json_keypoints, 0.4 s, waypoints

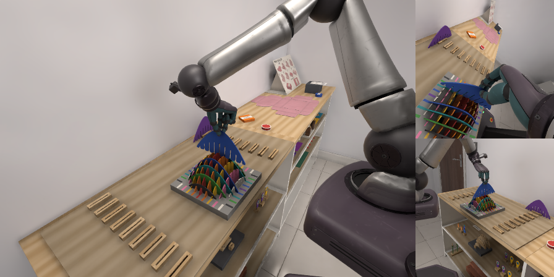R 483 107 219, 4 -9 -100, 27 -96 10, 0, tips 14 40 124, 23 53 125, 7 53 126, -10 42 56, -22 42 51. Base. Camera 14 503 524, 71 -52 -48, -61 -79 -5
{"arm": {"points": [478.8, 117.9, 338.0, 480.7, 116.7, 217.6, 486.1, 97.5, 219.5], "thumb": [14.0, 39.8, 123.6], "index": [22.9, 52.7, 125.1], "middle": [6.7, 52.7, 125.5], "ring": [-9.8, 42.4, 56.1], "little": [-22.0, 41.6, 51.3]}, "base": [0.0, 0.0, 0.000]}

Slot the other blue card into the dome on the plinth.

{"arm": {"points": [478.5, 117.5, 301.7, 480.4, 116.4, 181.3, 485.8, 97.3, 183.2], "thumb": [15.3, 54.5, 118.1], "index": [21.4, 45.0, 122.1], "middle": [5.6, 45.1, 121.5], "ring": [-9.9, 42.2, 56.3], "little": [-21.7, 41.6, 51.3]}, "base": [0.0, -0.1, 0.000]}
